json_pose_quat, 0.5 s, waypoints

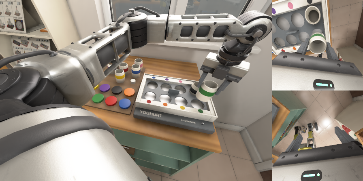R 310 -290 285, 0 0 -100, 0 -100 0, 110. L 505 76 157, 4 1 -100, 12 -99 -1, 55. Base. Head 46 45. Camera 97 58 443, 49 50 -71, 72 -70 0
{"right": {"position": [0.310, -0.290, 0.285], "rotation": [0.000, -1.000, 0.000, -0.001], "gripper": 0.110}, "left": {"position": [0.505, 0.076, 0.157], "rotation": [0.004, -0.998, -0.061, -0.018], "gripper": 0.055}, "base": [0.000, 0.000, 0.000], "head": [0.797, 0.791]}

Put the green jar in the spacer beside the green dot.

{"right": {"position": [0.310, -0.289, 0.284]}, "left": {"position": [0.505, 0.076, 0.107], "rotation": [0.003, -0.998, -0.063, -0.018], "gripper": 0.043}}
